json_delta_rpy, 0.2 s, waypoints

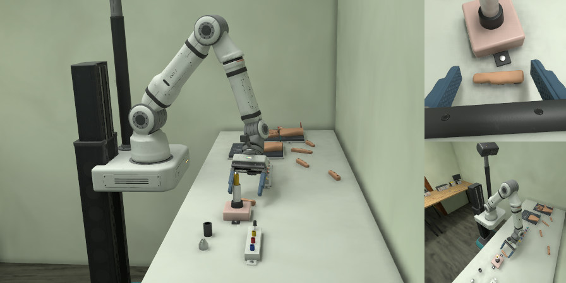R 432 -240 47, -14 -69 -71, -98 20 0, 87. Base. Camera 561 -1678 581, -15 96 -25, 99 14 -4

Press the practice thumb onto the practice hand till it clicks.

{"arm": {"position": {"x": -0.3, "y": -0.6, "z": 0.2}, "rotation": {"roll": 0.0, "pitch": 0.0, "yaw": -0.1}}, "base": {"forward": 0.1, "left": -0.1, "turn_left": 0.0}}
